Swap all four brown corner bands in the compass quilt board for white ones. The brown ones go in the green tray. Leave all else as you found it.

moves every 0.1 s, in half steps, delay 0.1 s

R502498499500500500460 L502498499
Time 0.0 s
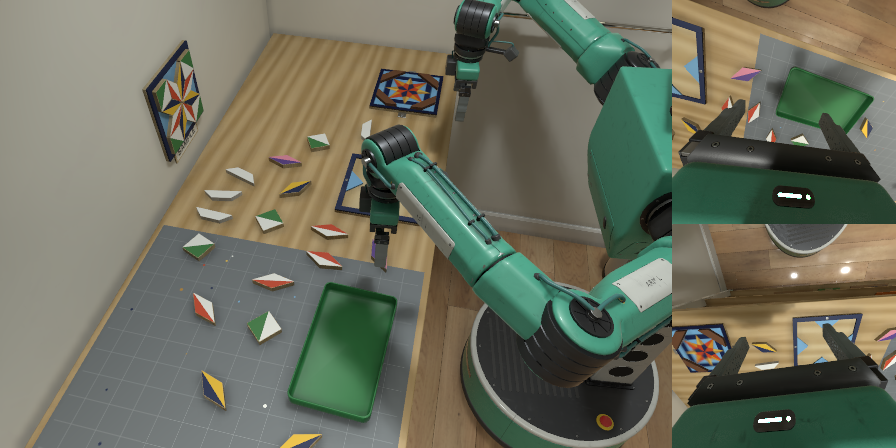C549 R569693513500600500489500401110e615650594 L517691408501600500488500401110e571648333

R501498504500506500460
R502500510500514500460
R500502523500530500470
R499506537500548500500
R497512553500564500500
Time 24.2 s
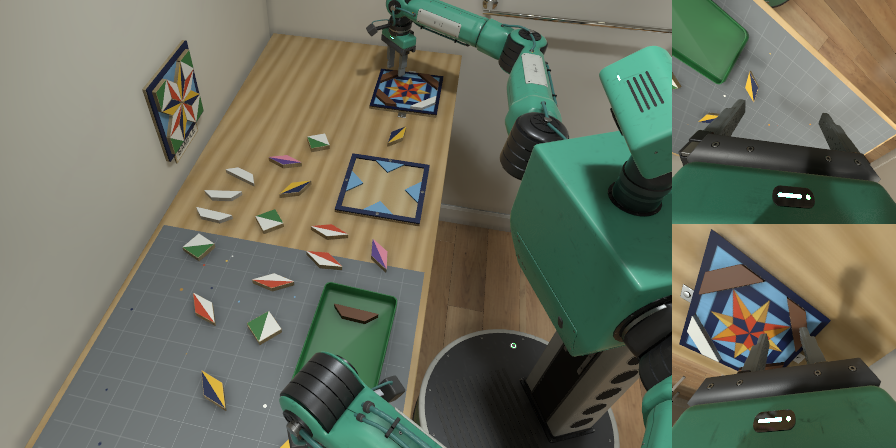C549 R539730611500600499446501584046e614681554 L492691308501600500522500402110e568648256

R496496512
hold
hold
hold
R502506499
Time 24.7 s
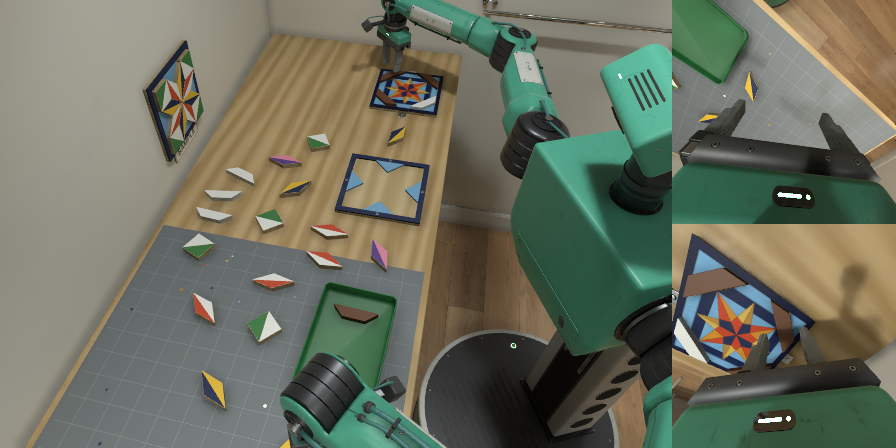C549 R537729614500600500446500584046e609680555 L493691308501600500522500402110e568648256

R502514499
R502522499
R502524499
R503524501
R502520499
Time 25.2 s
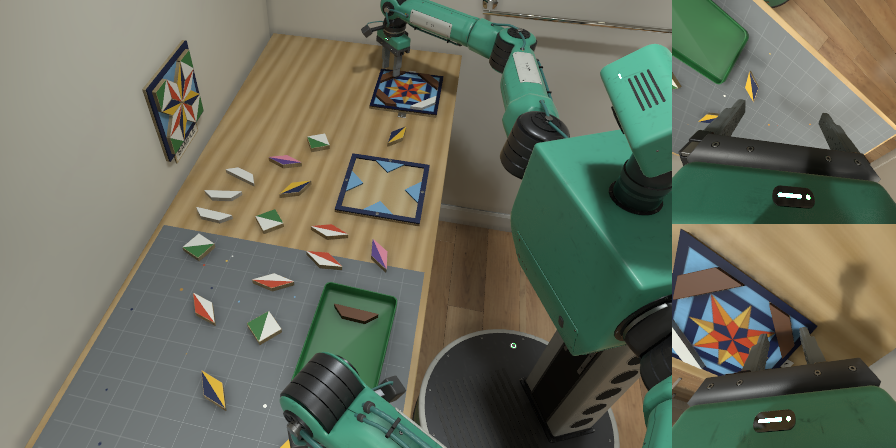C549 R537734615500600500446500584046e609680555 L492691308501600500522500402110e568648256

R502512499
R502504499
hold
hold
R501498497501500502460
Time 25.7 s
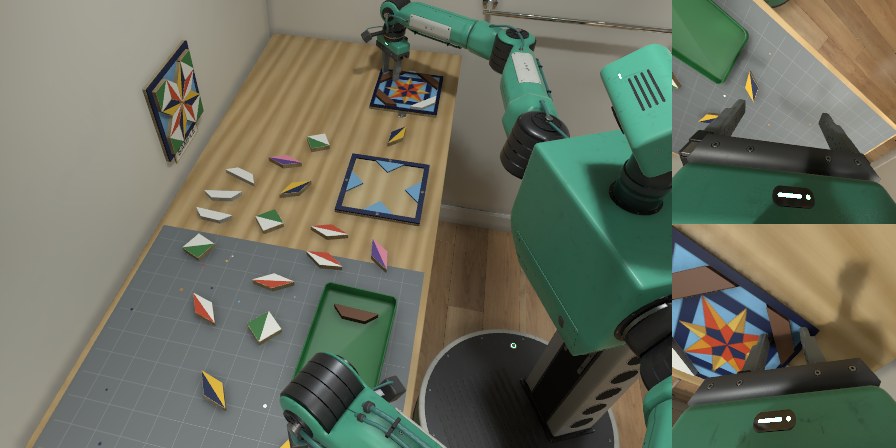C549 R537738615500600500446500584046e609681555 L492691308501600500522500402110e568648256

R501498497500500500460
R504498499500500500460
hold
hold
hold
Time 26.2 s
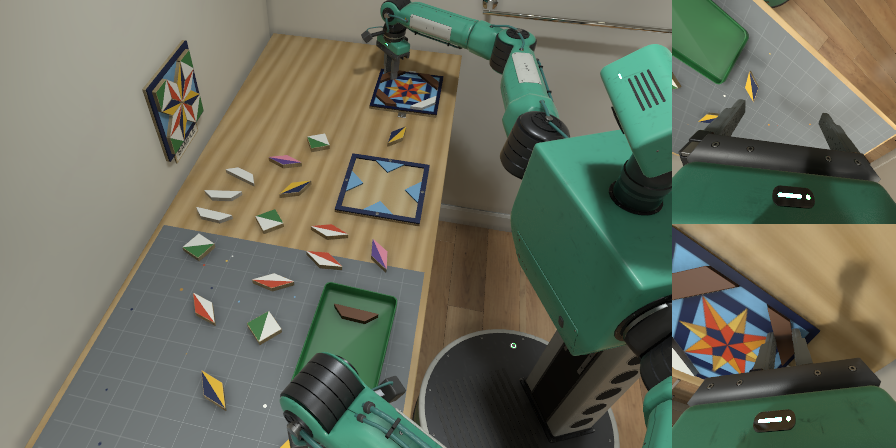C549 R537738615500600500446500584024e609681555 L492691308501600500522500402110e568648256

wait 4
R503488501
R502476499
R499460492500496500500e498500501
R492450479500492500500
R482454460500486500500
R472468438500478500500
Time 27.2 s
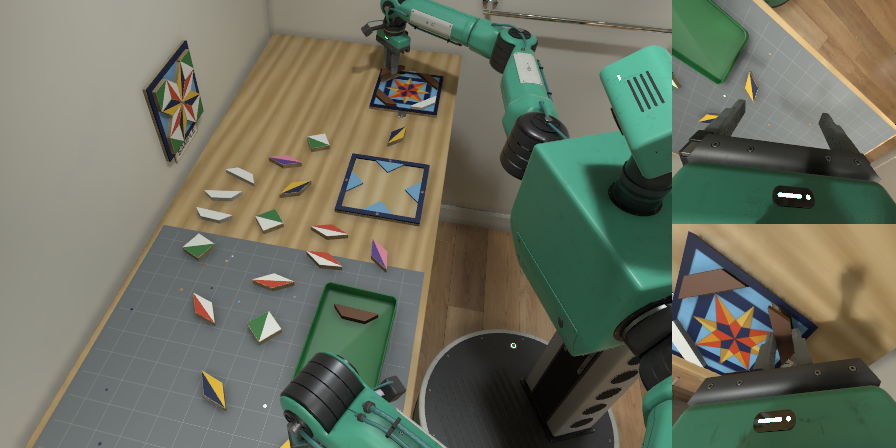C549 R536731613500600500444500583024e610680555 L493692308501600500522500402110e568648256

R460484412500470500500e506500500
R453494394500466500500e504508499
R449496383500464500500e502504499
R448496376498464501500e490502502
R451498371498462501500e482504503
